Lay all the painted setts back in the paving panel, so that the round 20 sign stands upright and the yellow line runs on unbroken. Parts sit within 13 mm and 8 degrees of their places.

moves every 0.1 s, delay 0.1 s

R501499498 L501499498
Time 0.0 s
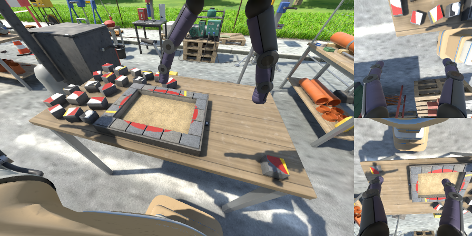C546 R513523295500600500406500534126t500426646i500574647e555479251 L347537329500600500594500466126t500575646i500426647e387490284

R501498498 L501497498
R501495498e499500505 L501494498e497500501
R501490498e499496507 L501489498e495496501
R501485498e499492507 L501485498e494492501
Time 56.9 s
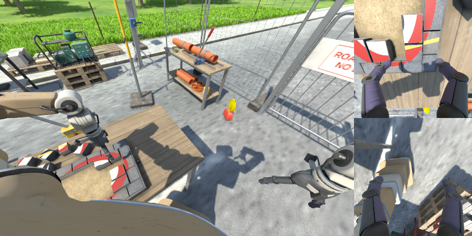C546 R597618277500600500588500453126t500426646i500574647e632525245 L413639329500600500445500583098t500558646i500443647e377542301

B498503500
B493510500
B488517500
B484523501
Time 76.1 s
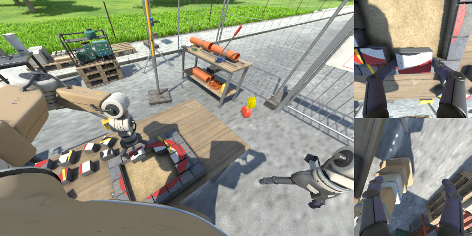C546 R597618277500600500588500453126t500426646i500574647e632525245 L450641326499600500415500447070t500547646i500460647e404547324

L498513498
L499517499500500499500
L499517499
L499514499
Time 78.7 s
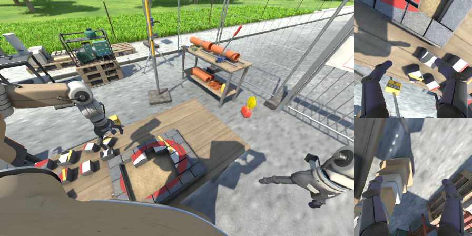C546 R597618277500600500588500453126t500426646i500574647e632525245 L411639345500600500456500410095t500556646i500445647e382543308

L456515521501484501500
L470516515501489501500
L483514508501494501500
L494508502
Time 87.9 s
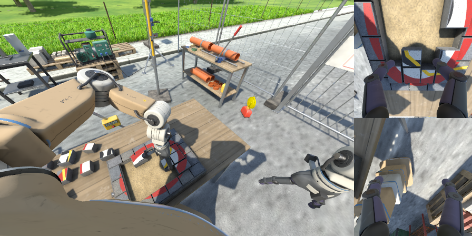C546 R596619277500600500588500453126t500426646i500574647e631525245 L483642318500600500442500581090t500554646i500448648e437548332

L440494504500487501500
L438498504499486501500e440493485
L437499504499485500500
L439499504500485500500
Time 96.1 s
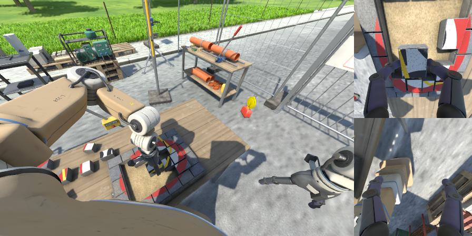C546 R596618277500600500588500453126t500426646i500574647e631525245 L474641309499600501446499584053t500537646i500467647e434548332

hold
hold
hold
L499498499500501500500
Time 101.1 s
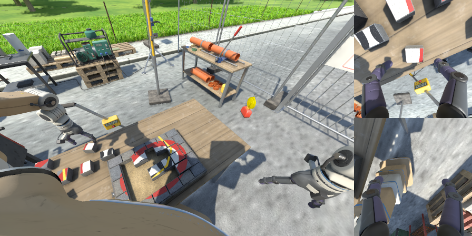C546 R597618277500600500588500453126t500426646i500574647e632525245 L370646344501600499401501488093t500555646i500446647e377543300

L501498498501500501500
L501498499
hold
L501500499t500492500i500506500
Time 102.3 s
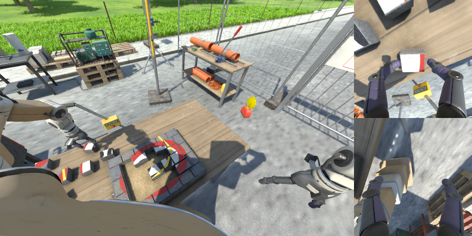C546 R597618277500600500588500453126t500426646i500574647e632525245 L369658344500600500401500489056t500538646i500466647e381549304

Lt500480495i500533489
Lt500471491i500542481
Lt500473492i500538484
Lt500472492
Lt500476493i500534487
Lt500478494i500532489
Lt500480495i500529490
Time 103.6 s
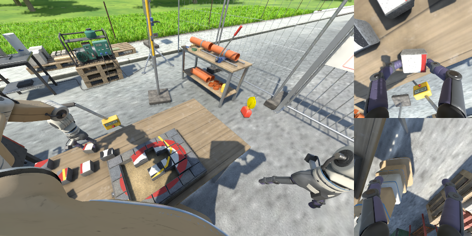C546 R597618277500600500588500453126t500426646i500574647e632525245 L370658344499600500401499489048t500535646i500470646e381549304

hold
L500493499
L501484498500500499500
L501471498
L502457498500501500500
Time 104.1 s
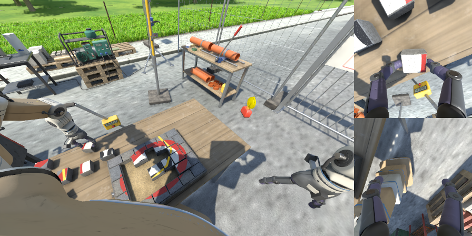C546 R597618277500600500588500453126t500426646i500574647e632525245 L370655344500600500401500489048t500535645i500471646e380547303

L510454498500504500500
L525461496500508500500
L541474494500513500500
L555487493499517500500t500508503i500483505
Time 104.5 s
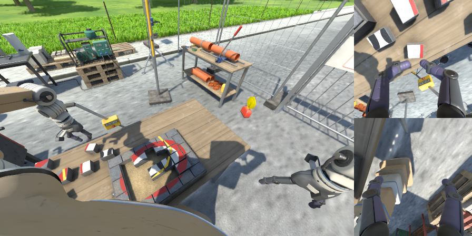C546 R597618277500600500588500453126t500426646i500574647e632525245 L377638343500600501400500497013t500520642i500490640e374541296

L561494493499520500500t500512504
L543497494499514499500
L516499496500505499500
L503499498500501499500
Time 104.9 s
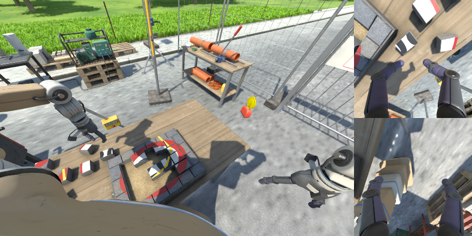C546 R597618277500600500588500453126t500426646i500574647e632525245 L396636341500600500402500520043t500531646i500471646e375540298

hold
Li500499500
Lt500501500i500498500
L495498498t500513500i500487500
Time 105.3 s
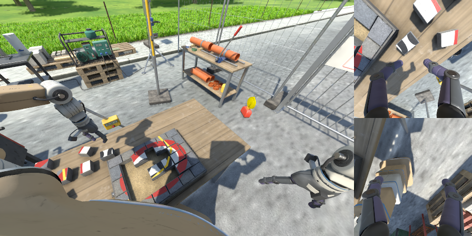C546 R597618277500600500588500453126t500426646i500574647e632525245 L396636341500600500402500520045t500531646i500470647e375540299

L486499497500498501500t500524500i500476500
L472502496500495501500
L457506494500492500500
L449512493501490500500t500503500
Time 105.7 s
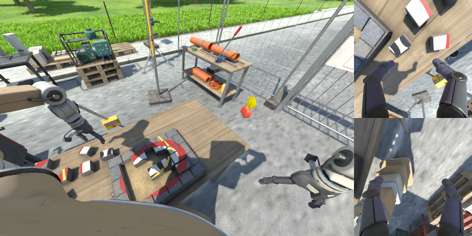C546 R597618277500600500588500453126t500426646i500574647e632525245 L387637340500600500401500515089t500553646i500448647e374540296

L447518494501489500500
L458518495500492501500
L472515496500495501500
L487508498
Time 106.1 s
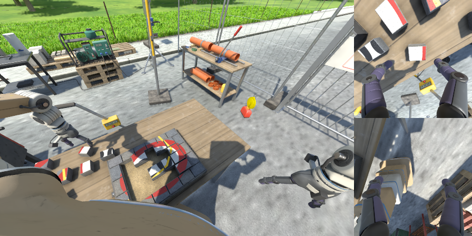C546 R597618277500600500588500453126t500426646i500574647e632525245 L368645338500600499400500502092t500555646i500446647e373542294

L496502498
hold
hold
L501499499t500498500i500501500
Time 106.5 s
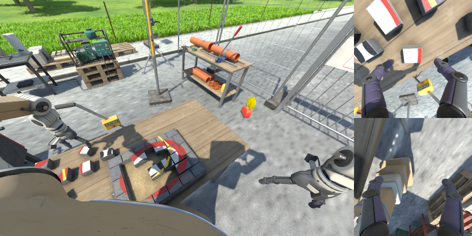C546 R597618277500600500588500453126t500426646i500574647e632525245 L365647338500600500400500501093t500555646i500446647e373543295

L501507499501499500500t500485500i500512500
L501516499t500486500
L501520499t500491500i500512500
L501519499i500512500
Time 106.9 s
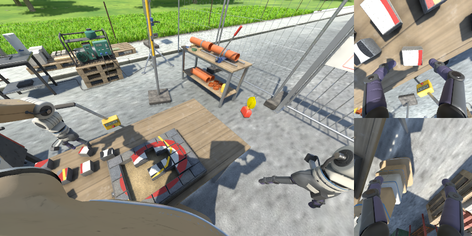C546 R597618277500600500588500453126t500426646i500574647e632525245 L366652338500600500400500500070t500542646i500456647e374544296

L501515498t500499500i500512500
L501510498t500496500i500505500
L500504499t500490500i500505500
Lt500493499i500511498
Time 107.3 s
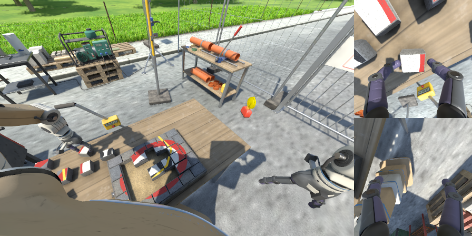C546 R597618277500600500588500453126t500426646i500574647e632525245 L366658338500600500400500500057t500539646i500466647e377548299

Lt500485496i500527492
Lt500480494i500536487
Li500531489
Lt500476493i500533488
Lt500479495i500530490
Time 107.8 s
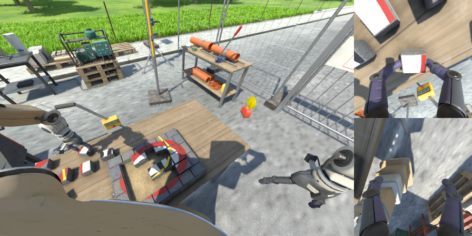C546 R597618277500600500588500453126t500426646i500574647e632525245 L366658338500600500400500500048t500534646i500470646e377548300

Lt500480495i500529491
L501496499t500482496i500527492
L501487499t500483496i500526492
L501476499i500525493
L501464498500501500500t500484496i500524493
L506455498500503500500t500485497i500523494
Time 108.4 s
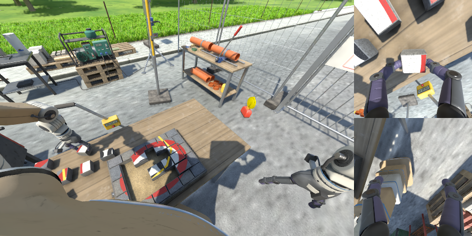C546 R597618277500600500588500453126t500426646i500574647e632525245 L366654338500600501400500500048t500534646i500470646e375545297

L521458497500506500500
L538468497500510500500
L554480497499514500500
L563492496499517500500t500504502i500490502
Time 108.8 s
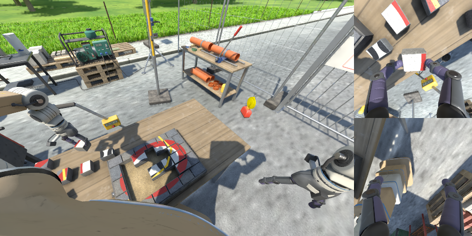C546 R597618277500600500588500453126t500426646i500574647e632525245 L374638338500600501400499509031t500527644i500479645e371541290

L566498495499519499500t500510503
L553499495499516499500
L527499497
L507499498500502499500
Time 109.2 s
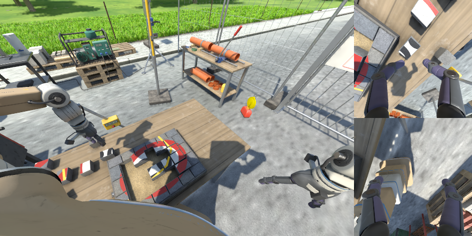C546 R597618277500600500588500453126t500426646i500574647e632525245 L399636336499600500406499534042t500530646i500472646e374541296

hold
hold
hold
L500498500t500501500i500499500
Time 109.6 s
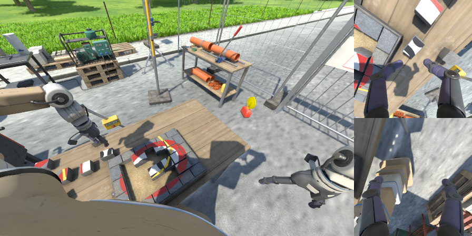C546 R597618277500600500588500453126t500426646i500574647e632525245 L401636336500600500407500536045t500531646i500470647e374541297

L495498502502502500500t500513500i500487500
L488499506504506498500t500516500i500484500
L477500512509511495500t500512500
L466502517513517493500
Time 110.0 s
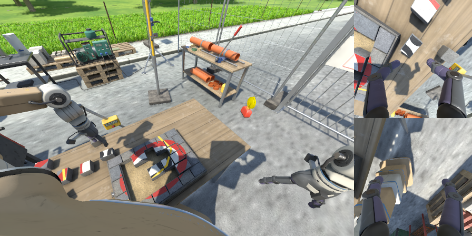C546 R597618277500600500588500453126t500426646i500574647e632525245 L398636338501600503408500539065t500542646i500460647e373541295

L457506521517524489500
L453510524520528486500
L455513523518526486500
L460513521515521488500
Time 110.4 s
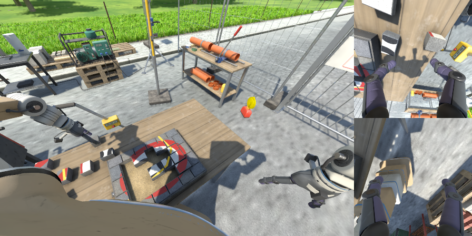C546 R597618277500600500588500453126t500426646i500574647e632525245 L382640348522595522426502567076t500546646i500454647e369541287

L472510515510515491500
L483506507506509495500
L493502501503504498500
hold
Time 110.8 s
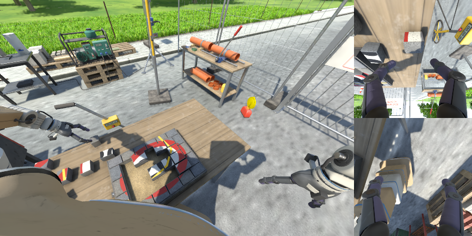C546 R597618277500600500588500453126t500426646i500574647e632525245 L370644355541587528443500582076t500547646i500454647e375548295

L501498499
hold
hold
hold
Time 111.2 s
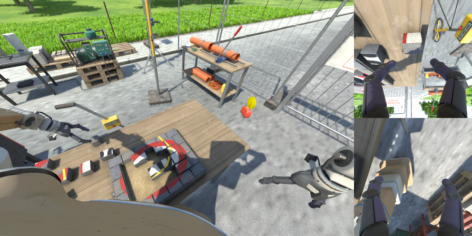C546 R597618277500600500588500453126t500426646i500574647e632525245 L370645355542586528444500583076t500547646i500454647e375549296

L501499499
hold
hold
hold
L500506498
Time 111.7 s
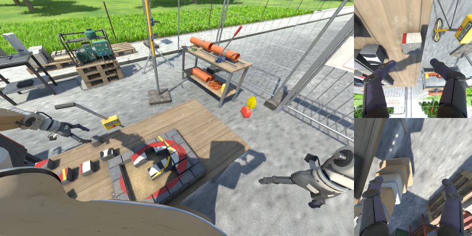C546 R597618277500600500588500453126t500426646i500574647e632525245 L370645355541587528444500583076t500547646i500454647e375549296

L500514498
L501519499
L501521499500500500500
L501520498
